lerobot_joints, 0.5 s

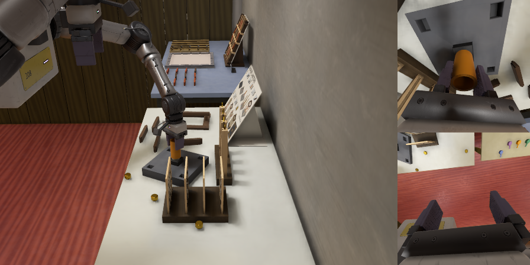R joints 110 57 -74 134 121 -105 77, 319 -227 642, 0 0 -100, 9 -100 0, 94. L joints 67 48 -115 93 67 -51 100, 442 306 125, 0 0 -100, -69 73 0, 41. Torso joints 524. Base. Camera 576 -1031 854, -3 89 -45, 100 2 -2
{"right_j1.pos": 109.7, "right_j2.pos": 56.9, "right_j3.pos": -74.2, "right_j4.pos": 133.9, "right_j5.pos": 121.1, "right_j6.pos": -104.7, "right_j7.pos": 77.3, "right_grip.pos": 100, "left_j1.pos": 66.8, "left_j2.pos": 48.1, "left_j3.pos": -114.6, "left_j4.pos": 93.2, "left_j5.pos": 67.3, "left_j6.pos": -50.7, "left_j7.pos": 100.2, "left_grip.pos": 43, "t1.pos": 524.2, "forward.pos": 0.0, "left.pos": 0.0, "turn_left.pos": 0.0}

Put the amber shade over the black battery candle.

{"right_j1.pos": 109.7, "right_j2.pos": 56.9, "right_j3.pos": -74.2, "right_j4.pos": 133.9, "right_j5.pos": 121.2, "right_j6.pos": -104.8, "right_j7.pos": 77.3, "right_grip.pos": 100, "left_j1.pos": 65.6, "left_j2.pos": 47.3, "left_j3.pos": -114.5, "left_j4.pos": 91.6, "left_j5.pos": 67.0, "left_j6.pos": -49.8, "left_j7.pos": 99.9, "left_grip.pos": 33, "t1.pos": 524.2, "forward.pos": 0.0, "left.pos": 0.0, "turn_left.pos": 0.0}
